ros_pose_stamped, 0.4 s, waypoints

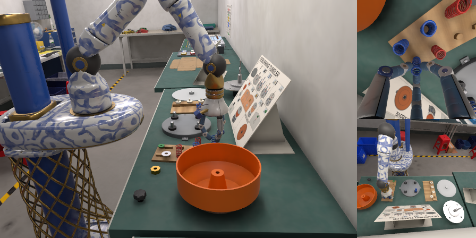R 497 -34 64, 0 0 -100, -36 93 0, 19, tips 0 -18 147, 15 8 147, -15 9 147. Base. Camera 454 -873 506, -9 91 -40, 100 7 -6
pose: {position: {x: 0.4969, y: -0.0336, z: 0.0636}, orientation: {x: 0.185, y: -0.983, z: 0.002, w: 0.001}}
gripper: {position: 0.0193}
thumb: {thumb_x: 0.0000, thumb_y: -0.0182, thumb_z: 0.1469}
index: {index_x: 0.0152, index_y: 0.0085, index_z: 0.1470}
middle: {middle_x: -0.0151, middle_y: 0.0088, middle_z: 0.1472}
base: {forward: 0.0000, left: 0.0000, turn_left: 0.000}

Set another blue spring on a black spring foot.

pose: {position: {x: 0.4970, y: -0.0335, z: 0.0692}, orientation: {x: 0.193, y: -0.981, z: 0.002, w: 0.000}}
gripper: {position: 0.0043}
thumb: {thumb_x: 0.0000, thumb_y: -0.0100, thumb_z: 0.1424}
index: {index_x: 0.0043, index_y: 0.0021, index_z: 0.1412}
middle: {middle_x: -0.0031, middle_y: 0.0018, middle_z: 0.1412}
base: {forward: 0.0003, left: -0.0007, turn_left: 0.000}
